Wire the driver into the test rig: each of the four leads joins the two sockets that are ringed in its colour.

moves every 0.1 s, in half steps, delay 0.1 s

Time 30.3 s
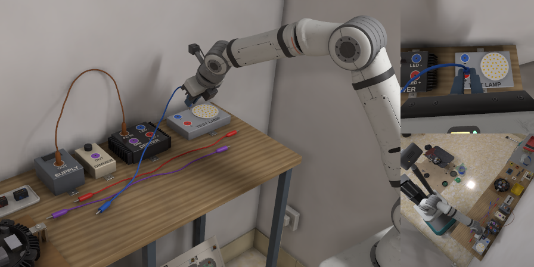C532 R498688587466583545575495565011e586604507

R477526526498502502500
R492512510500500500500
hold
hold
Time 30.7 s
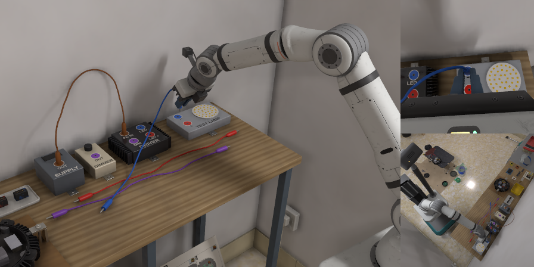C532 R492694593464582544577500564011e580610512

R500498498
hold
R497512503
R495524507
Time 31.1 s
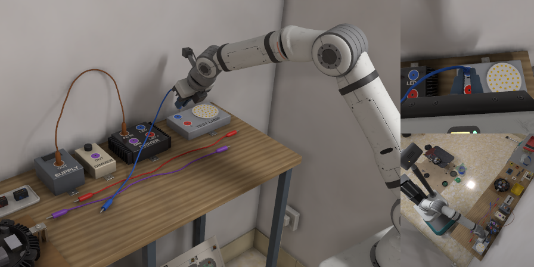C532 R492694593464582544577500564011e580610512

R496526509
R499518504
R500508502
R498508500
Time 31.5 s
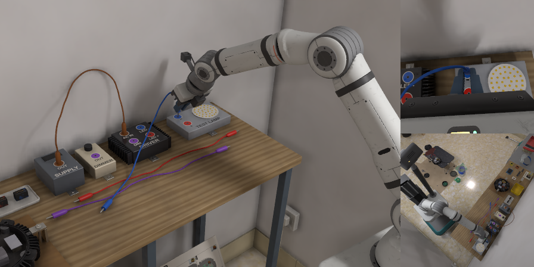C532 R492699594464582544577500564011e579612514

R498508502
R500512500
hold
hold
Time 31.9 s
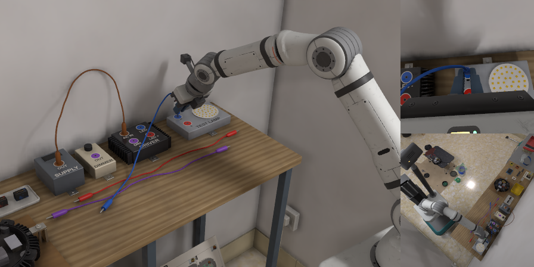C532 R491700594463582544577500564011e578613514

hold
R502518502
R502530502
R500540502
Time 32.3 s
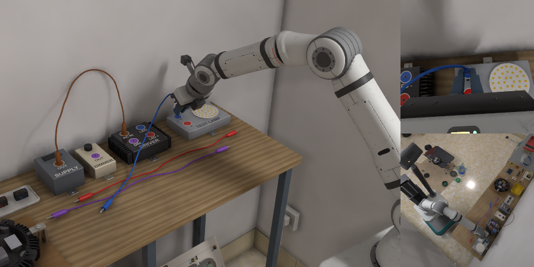C532 R491701594463582544577500564011e578613515

R500542502
R500542502
R502534502
R502524502
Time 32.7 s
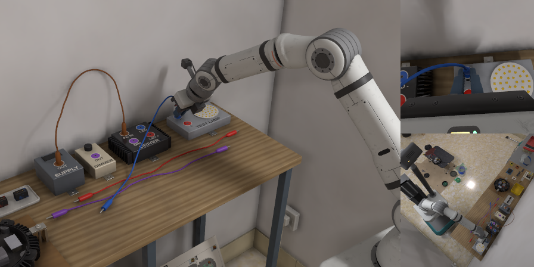C532 R491703594462581545577500564011e577614515

R502514502
R502504502
R502498502
R502496500
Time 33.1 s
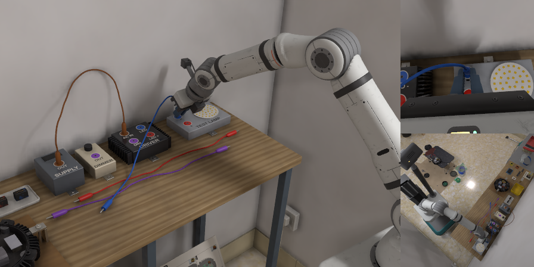C532 R491703594463582544577500564011e578614515

hold
hold
R502498500500500500519
R502502500
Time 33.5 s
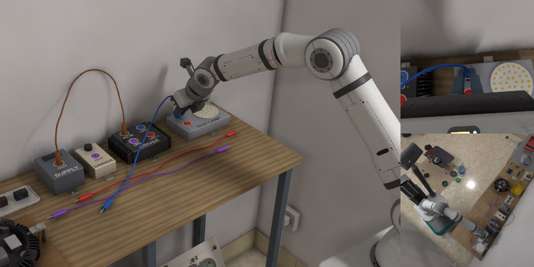C532 R491703594463582544577500564011e577614515

hold
hold
R502498500
R503492497
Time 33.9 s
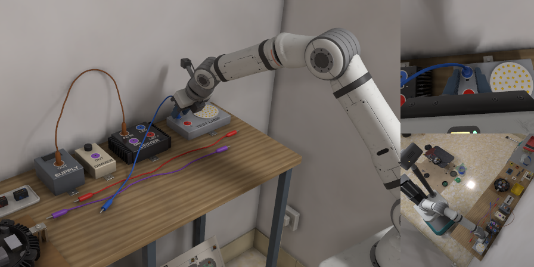C532 R491703594463582544577500564030e577614515

R510480490
R516462478
R526436461497502503500
R530418442491504506500
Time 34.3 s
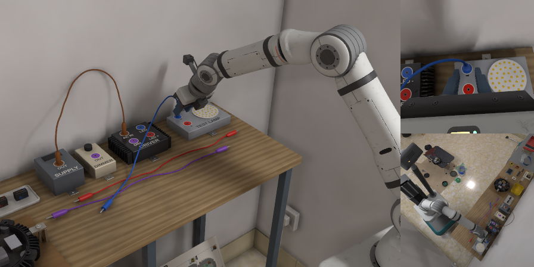C532 R494698592463582544577500564030e580611513

R514420415475510516500
R486438392457518528500
R454470379442524532500
R433494378435528531500
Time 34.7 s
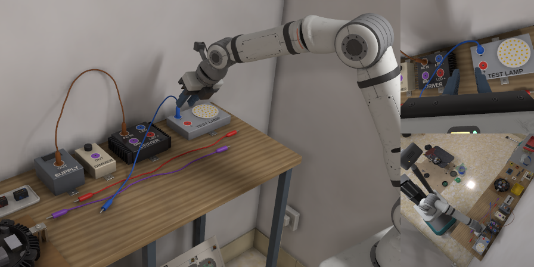C532 R495683574455584530581524554030e589601503

R423510376430528524500
R421514378428528518500
R424510380427526512500
R426510381426524507500
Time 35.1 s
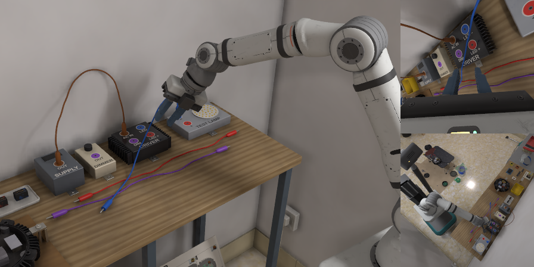C532 R480685549445584500582554518030e586602501

R431510386424520501500
R434510390424518492500
R439510395425514484500
R442514398425510478500
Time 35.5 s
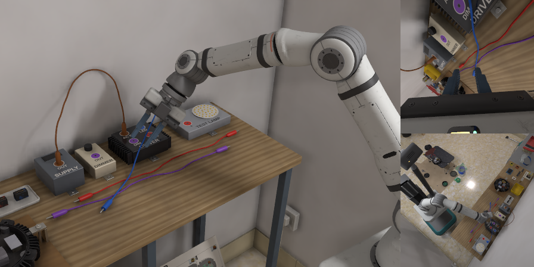C532 R466686526445576467583551478030e577608502

R450522407428508471500
R456534414433504466500
R462552421445502465500
R466566430459500472500
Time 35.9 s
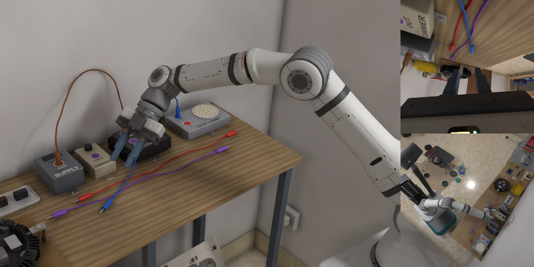C532 R457691508457563435589516457030e563622505

R476562448476498483500
R486548473
R493524489
hold
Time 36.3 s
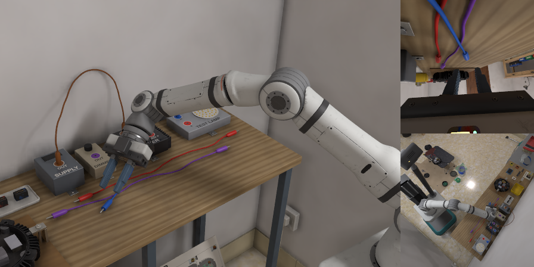C532 R452703498465557426590499456030e553635506

R502500500
hold
R500502500
R497508497
R494518491500502500500
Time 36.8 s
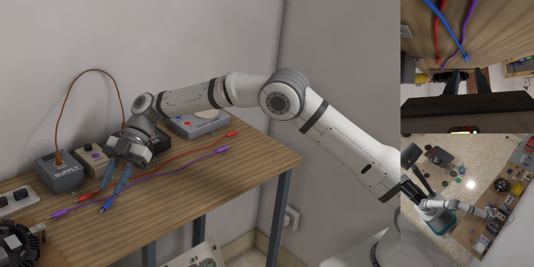C532 R452703498464557426590500456030e552635506

R493530487
R495538485500502500500
R495534489
R497522495
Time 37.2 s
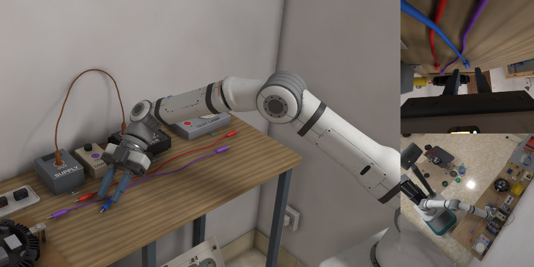C532 R451709496463557427589500455030e551637505

R498508498
R500504500
hold
R500504500502500500470
hold
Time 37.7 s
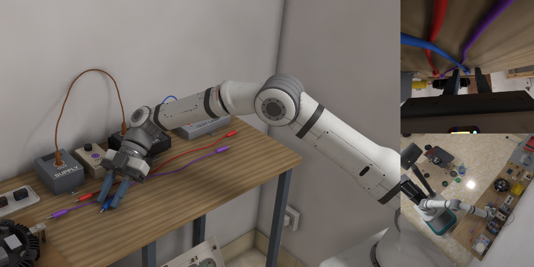C532 R451711495463557426589500455030e550638505

hold
hold
hold
hold
